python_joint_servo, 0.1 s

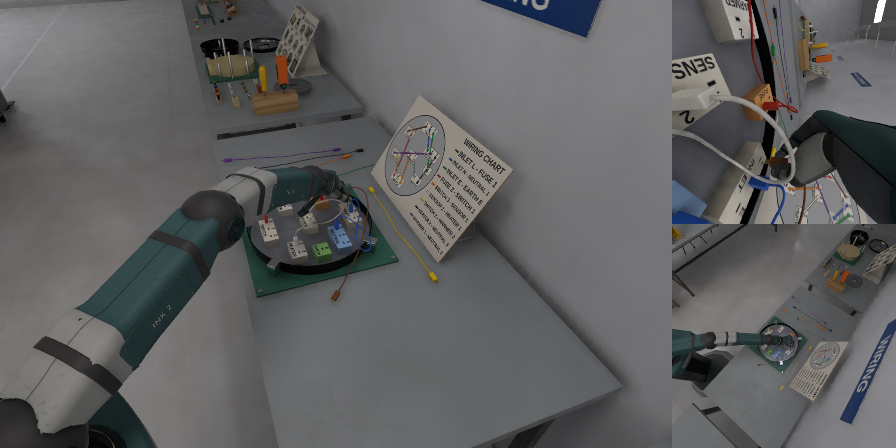R joints -17 74 44 6 -51, 871 235 79, 58 -31 -75, 56 83 8, 1, tips 11 35 124, 16 57 126, 6 45 63. Torso joints 625. Base. Camera 150 -361 766, 57 51 -65, 66 -75 0
arm.servo_j([-0.302, 1.287, 0.764, 0.108, -0.899])
arm.gripper.move(0.001)
arm.move_thumb(0.011, 0.035, 0.124)
arm.move_index(0.016, 0.057, 0.126)
arm.move_middle(0.006, 0.045, 0.063)
torso.move(0.625)
base.move(0.000, 0.000, 0.000)

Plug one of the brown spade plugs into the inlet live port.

arm.servo_j([-0.305, 1.259, 0.915, -0.146, -0.916])
arm.gripper.move(0.000)
arm.move_thumb(0.015, 0.049, 0.120)
arm.move_index(0.019, 0.043, 0.121)
arm.move_middle(0.006, 0.044, 0.063)
